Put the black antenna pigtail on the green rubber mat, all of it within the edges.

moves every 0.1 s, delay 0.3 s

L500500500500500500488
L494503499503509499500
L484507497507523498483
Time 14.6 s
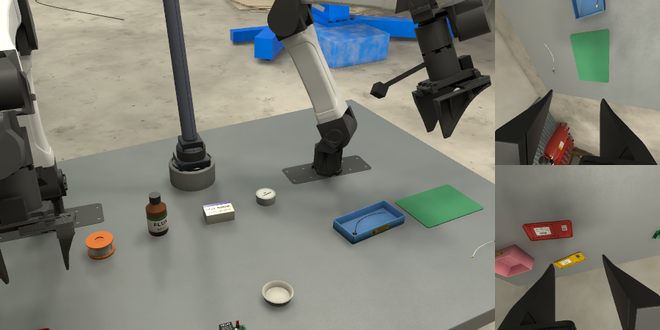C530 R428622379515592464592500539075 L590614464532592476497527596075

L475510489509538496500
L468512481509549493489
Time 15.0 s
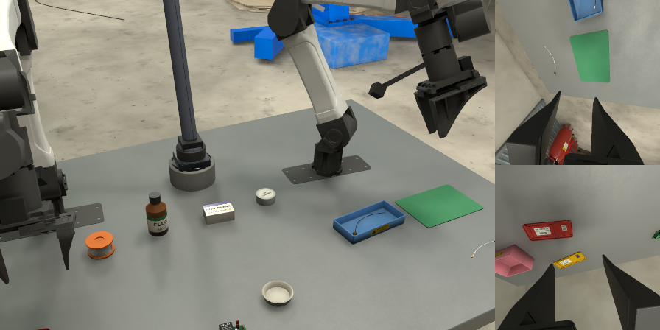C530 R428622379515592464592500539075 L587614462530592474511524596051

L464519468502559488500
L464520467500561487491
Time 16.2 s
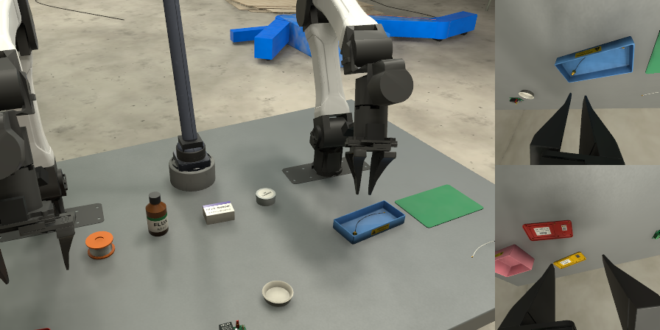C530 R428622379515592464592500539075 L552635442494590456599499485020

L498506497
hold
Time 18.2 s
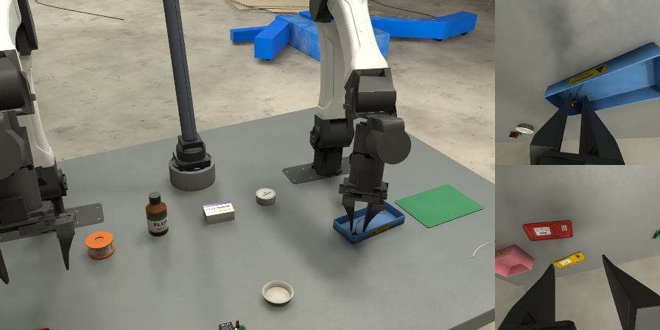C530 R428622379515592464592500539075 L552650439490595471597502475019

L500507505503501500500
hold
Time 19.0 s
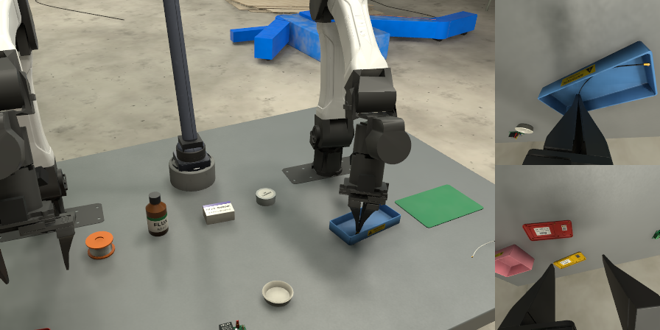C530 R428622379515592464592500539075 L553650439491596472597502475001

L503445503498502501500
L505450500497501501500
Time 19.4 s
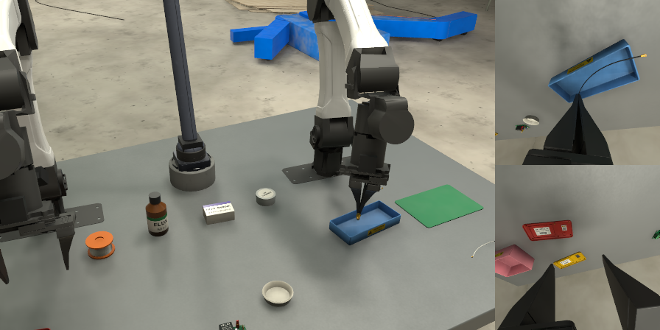C530 R428622379515592464592500539075 L553637441491596472597502474001

L501484504500501501500
hold
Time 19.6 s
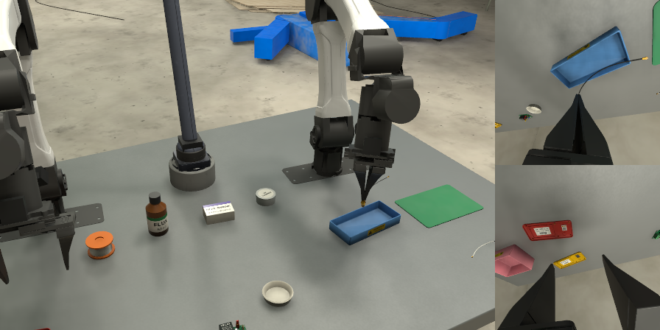C530 R428622379515592464592500539075 L554630439491595469597501475001

hold
hold
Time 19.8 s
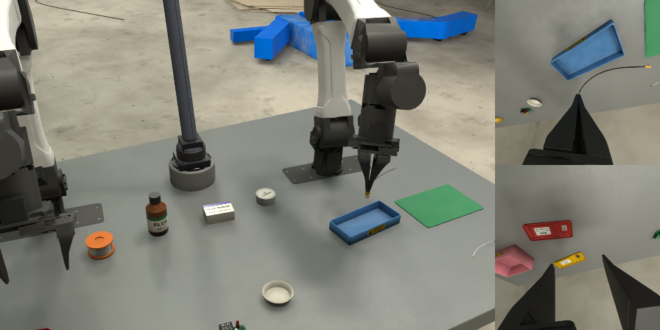C530 R428622379515592464592500539075 L555628440491595469597501475001

hold
hold
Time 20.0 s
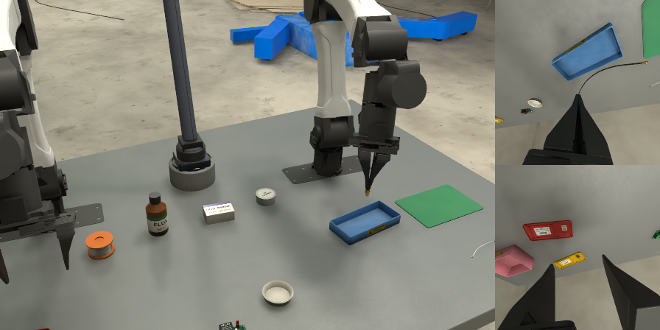C530 R428622379515592464592500539075 L555628440491595470597501475001

hold
L514493503498509497500
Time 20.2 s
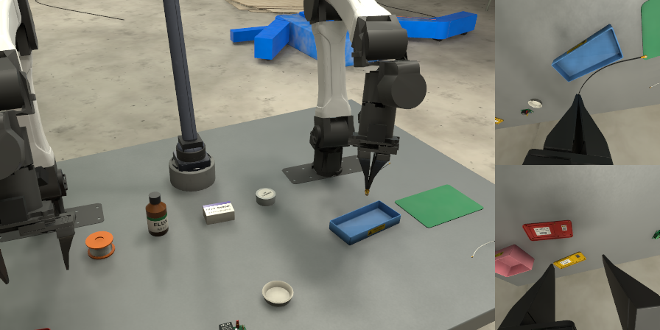C530 R428622379515592464592500539075 L555628441491595470597502475001

L531491507497515494500
L553491511495518490500
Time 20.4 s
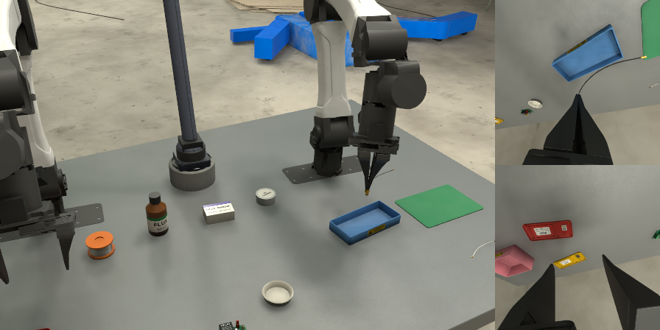C530 R428622379515592464592500539075 L555628441491595470597502475001

L569492512494518488500
L577500512493515485500
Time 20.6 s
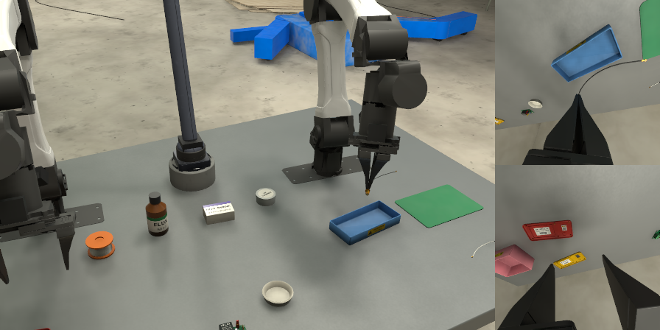C530 R428622379515592464592500539075 L557628441491595470596500472001

L579509511493512484500
L574521510493510485500
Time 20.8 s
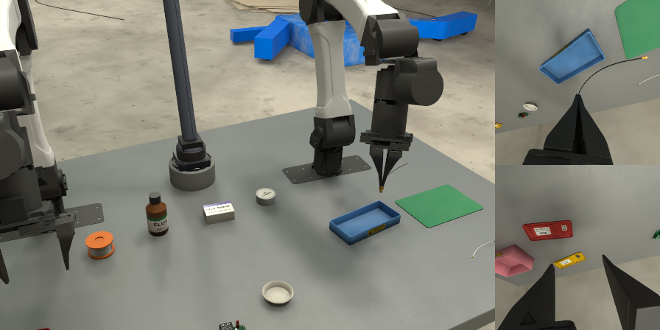C530 R428622379515592464592500539075 L566627444494595469595495469001

L565535511495508487500
L545547512498507492500
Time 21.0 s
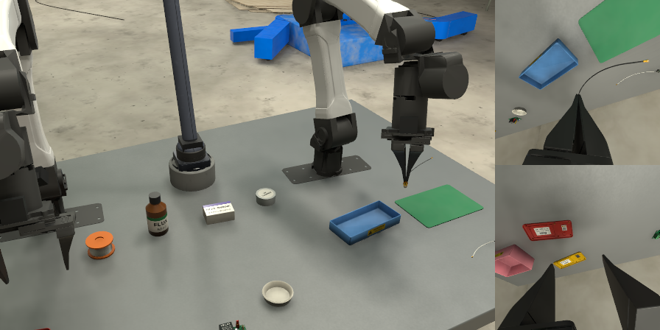C530 R428622379515592464592500539075 L578627447500594467594488467001

L526550509499506495500
L510547505500506499500
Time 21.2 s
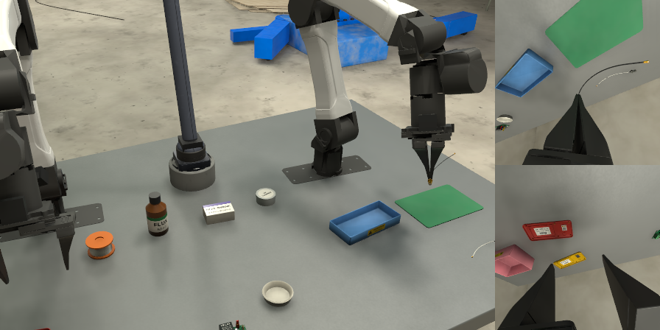C530 R428622379515592464592500539075 L588630449506593465593481467001

L500542504501505501500
L497534502501504503500
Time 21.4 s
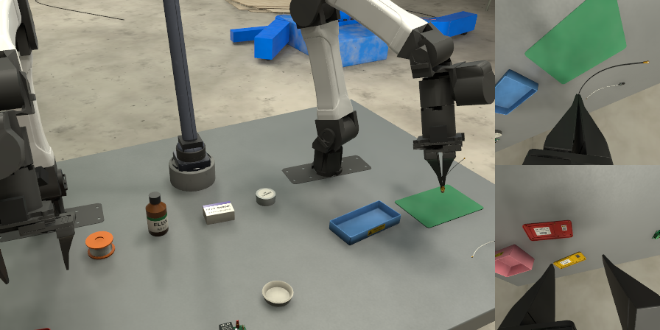C530 R428622379515592464592500539075 L593638453507594466592481466001

L497525501502503503500
L499516500
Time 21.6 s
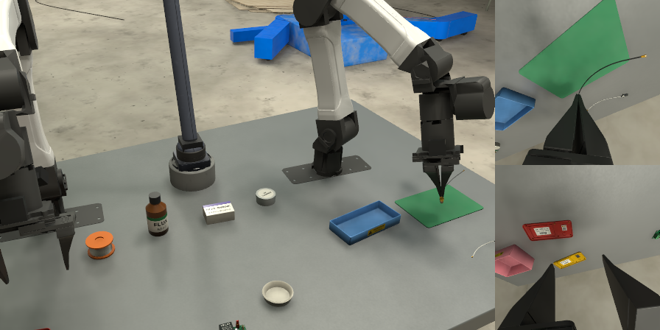C530 R428622379515592464592500539075 L593645454506595468591482464001

L500510499500501501500
hold
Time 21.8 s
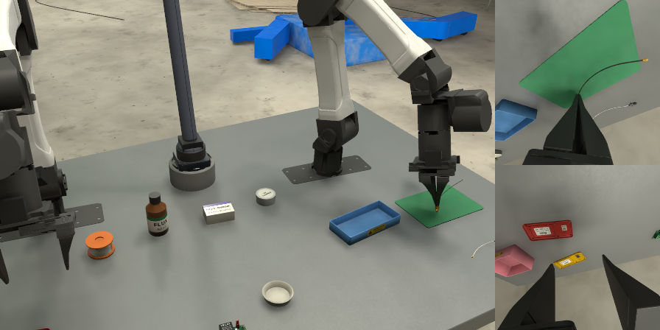C530 R428622379515592464592500539075 L592649455504595469591484462001

hold
hold
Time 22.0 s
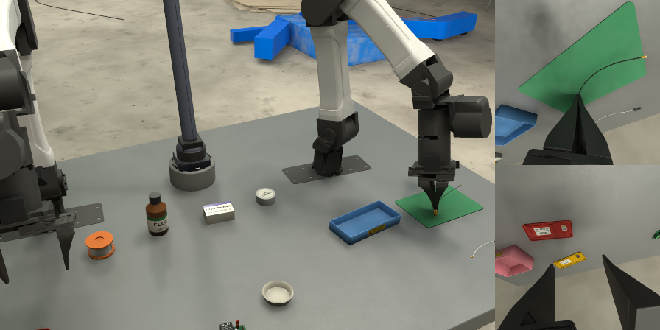C530 R428622379515592464592500539075 L592650454503595470591485462001

hold
L497505501500501502515
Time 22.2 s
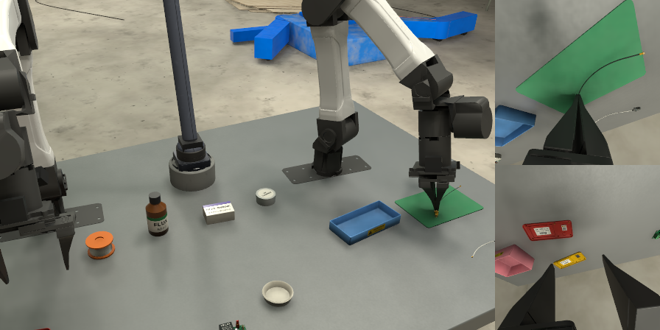C530 R428622379515592464592500539075 L593650454504595469591484462001

hold
hold
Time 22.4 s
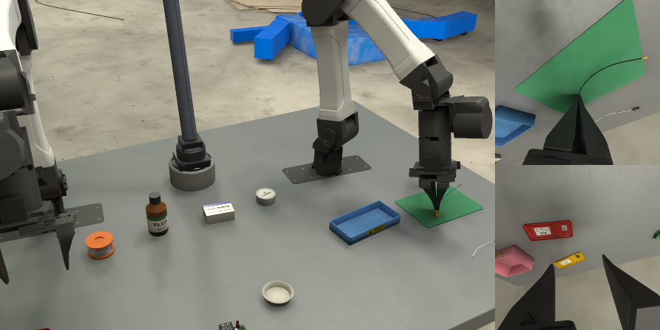C530 R428622379515592464592500539075 L593650454504595469591484462001

hold
hold
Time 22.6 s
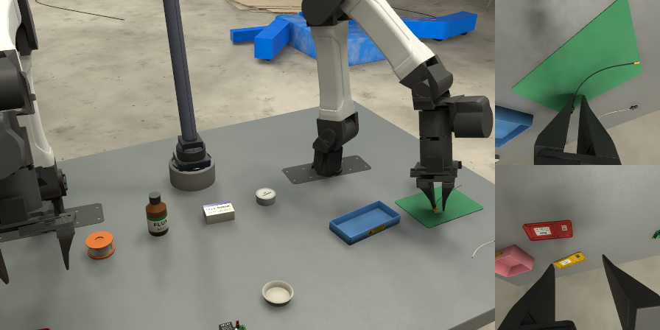C530 R428622379515592464592500539075 L594650454505595469591482462016

hold
hold
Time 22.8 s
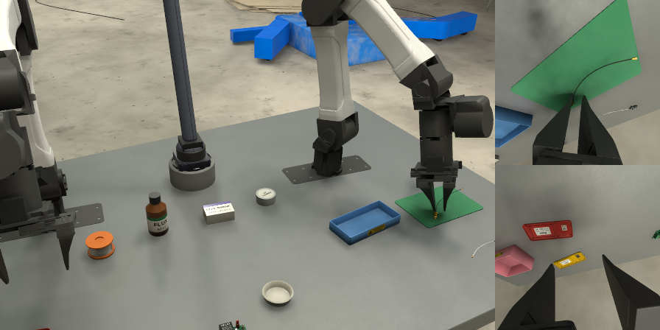C530 R428622379515592464592500539075 L594650454505595469591482462016

hold
hold
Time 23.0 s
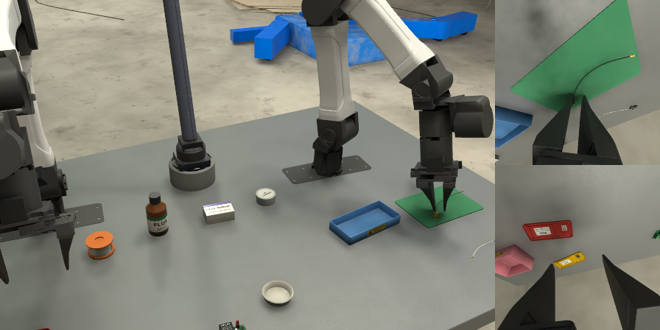C530 R428622379515592464592500539075 L594650454505595469591482462016

hold
hold
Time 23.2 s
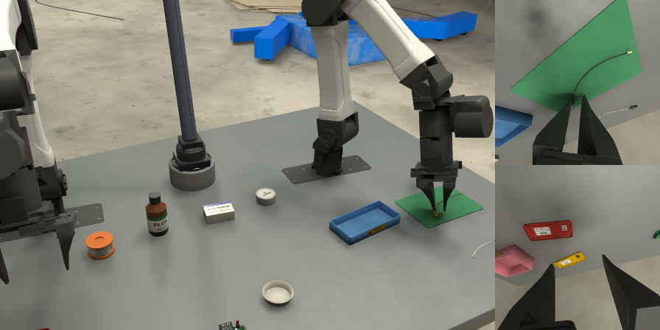C530 R428622379515592464592500539075 L594650454505595469591482462016

hold
hold
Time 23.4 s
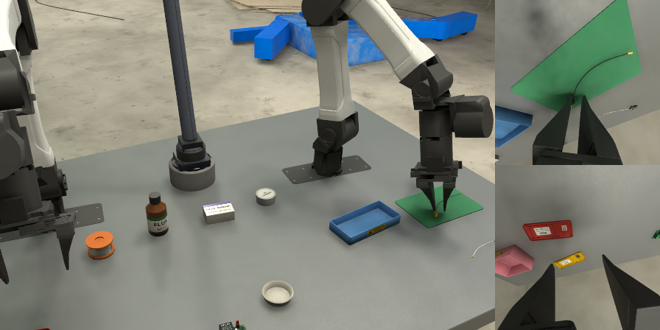C530 R428622379515592464592500539075 L594650454505595469591482462016

hold
hold
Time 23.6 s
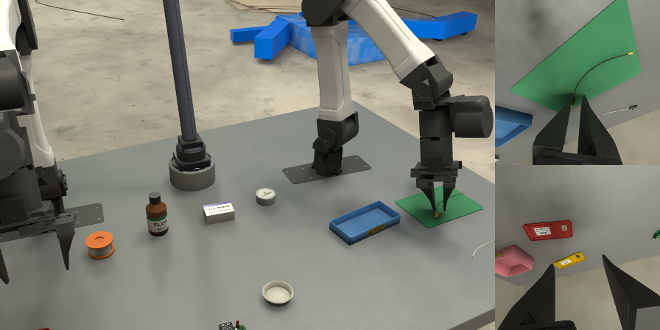C530 R428622379515592464592500539075 L594650454505595469591482462016

hold
hold
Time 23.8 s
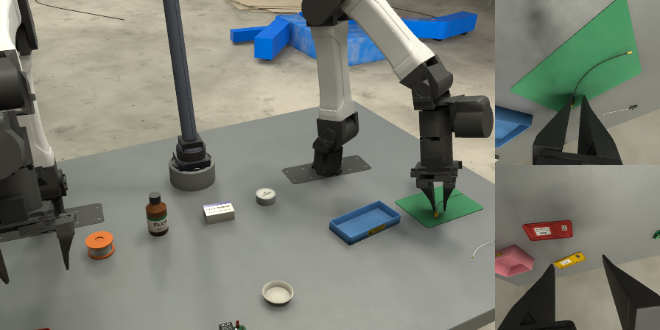C530 R428622379515592464592500539075 L594650454505595469591482462016

hold
hold
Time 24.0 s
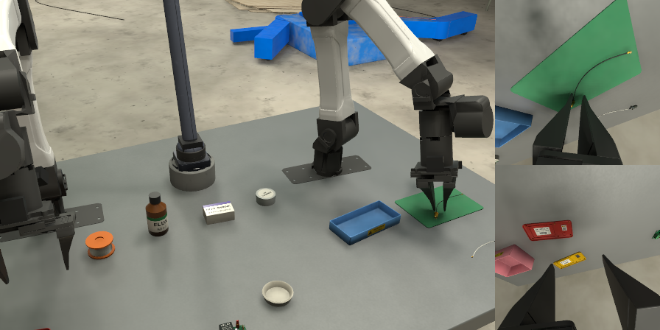C530 R428622379515592464592500539075 L594650454505595469591482462016

hold
hold
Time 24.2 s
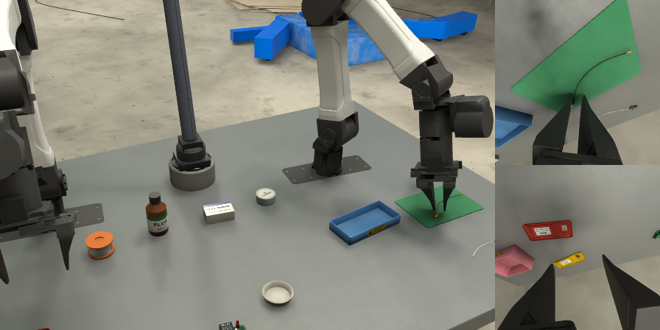C530 R428622379515592464592500539075 L594650454505595469591482462016

hold
hold
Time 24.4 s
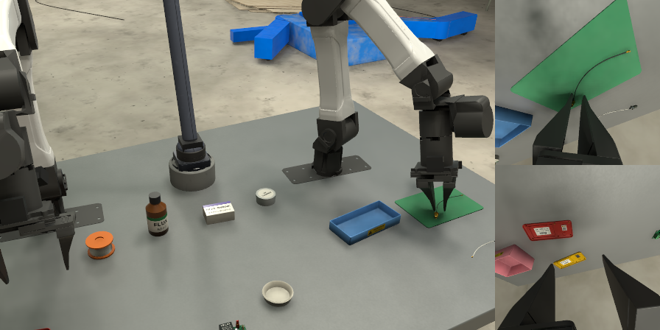C530 R428622379515592464592500539075 L594650454505595469591482462016

hold
hold
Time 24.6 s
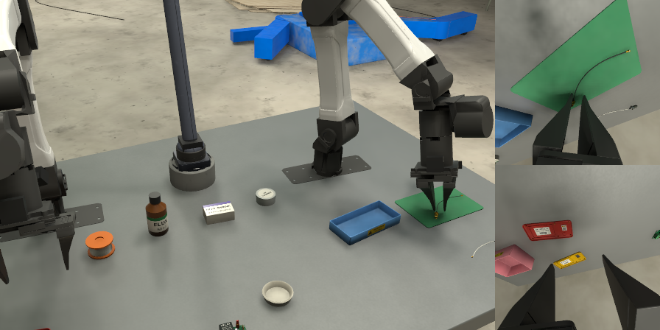C530 R428622379515592464592500539075 L594650454505595469591482462016

hold
hold
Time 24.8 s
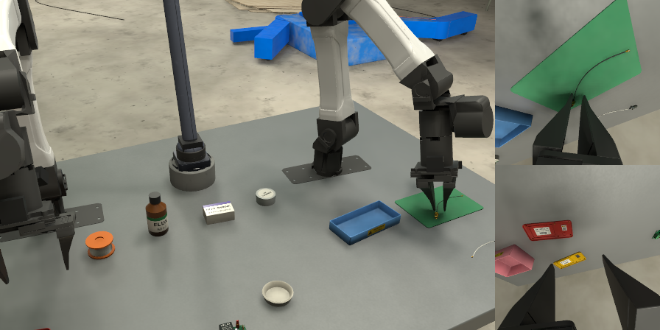C530 R428622379515592464592500539075 L594650454505595469591482462016

hold
hold
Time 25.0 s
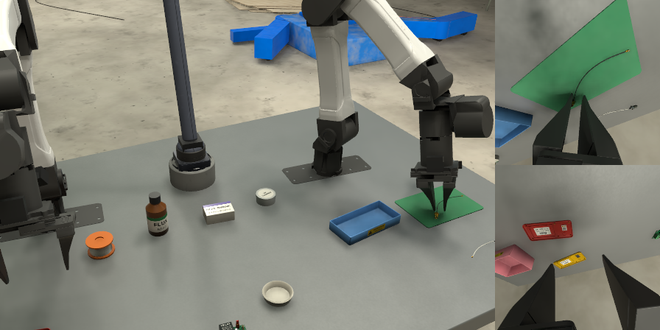C530 R428622379515592464592500539075 L594650454505595469591482462016

hold
hold
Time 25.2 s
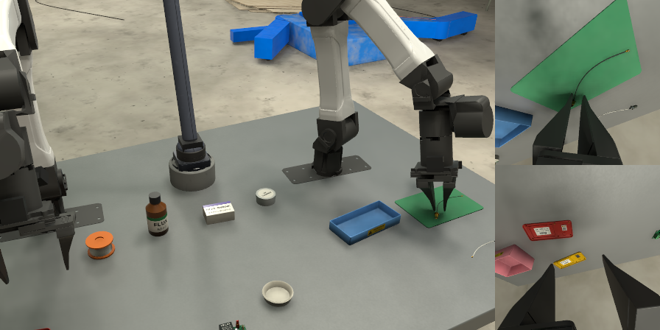C530 R428622379515592464592500539075 L594650454505595469591482462016

hold
hold
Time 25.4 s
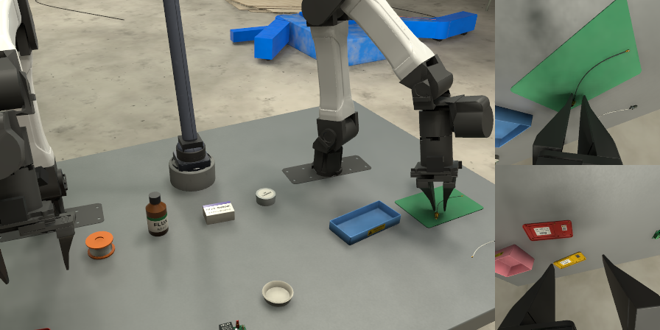C530 R428622379515592464592500539075 L594650454505595469591482462016

hold
hold
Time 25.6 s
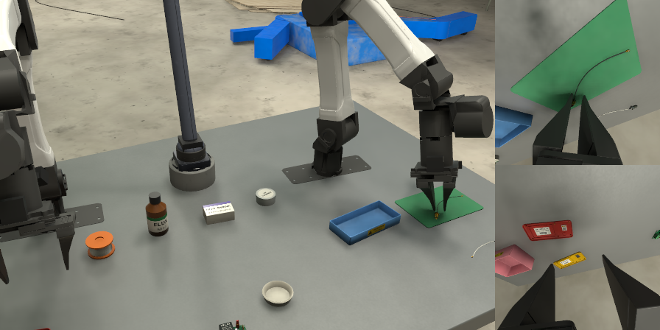C530 R428622379515592464592500539075 L594650454505595469591482462016

L487486510503502506500
L481466517505502508517
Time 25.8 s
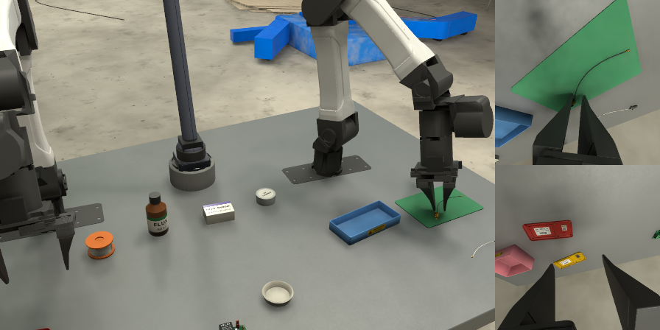C530 R428622379515592464592500539075 L594650454505595469591483462016

L483443518504502506500
L494424513500502501526
L501425508496501497500
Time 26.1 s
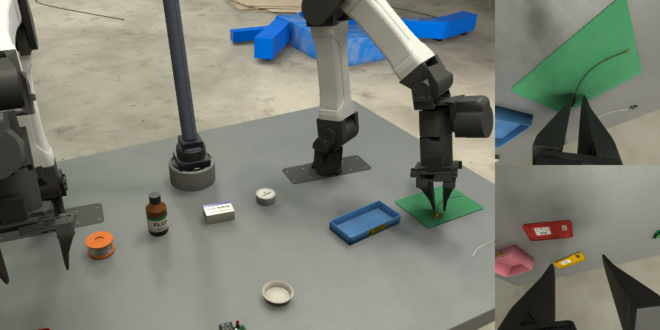C530 R428622379515592464592500539075 L592649455502596471591486462018

L502440508496500497500
L497464509
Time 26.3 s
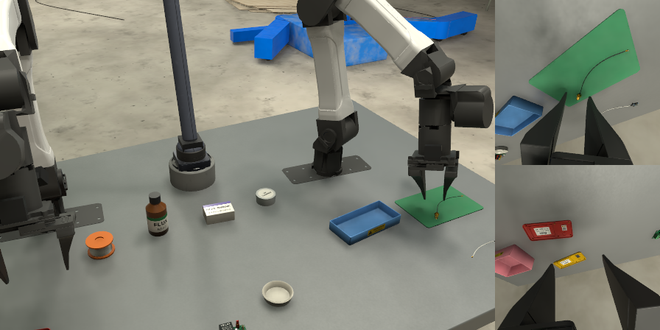C530 R428622379515592464592500539075 L592639456503595470591485461044

hold
hold
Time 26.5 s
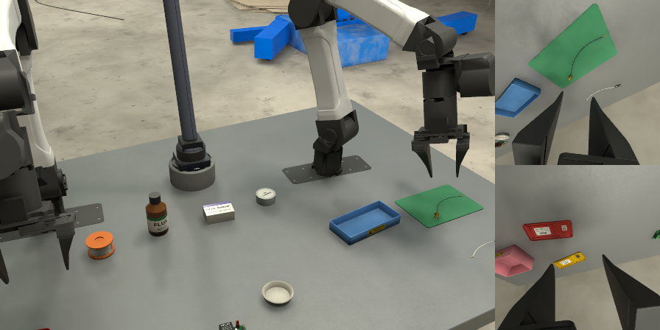C530 R428622379515592464592500539075 L594627456508594466590479463044

hold
hold
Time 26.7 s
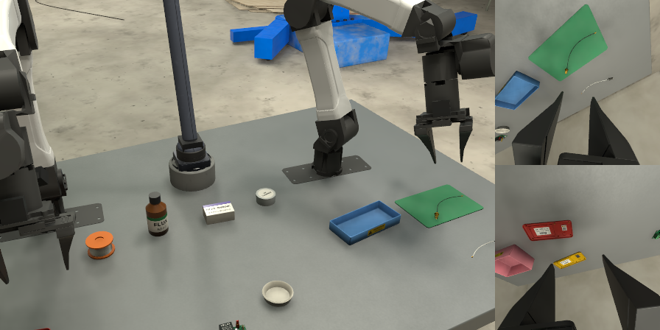C530 R428622379515592464592500539075 L594624457508594466591479463044

hold
hold
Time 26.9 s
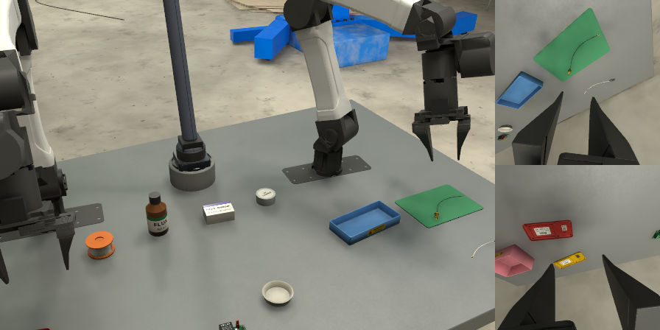C530 R428622379515592464592500539075 L593624458506594468591481463044

hold
hold
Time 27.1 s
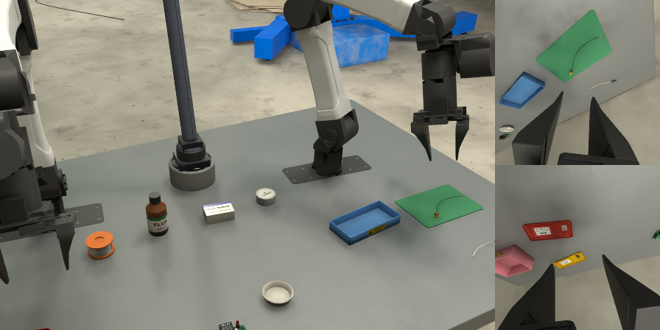C530 R428622379515592464592500539075 L593624459506595468591482463044

hold
hold
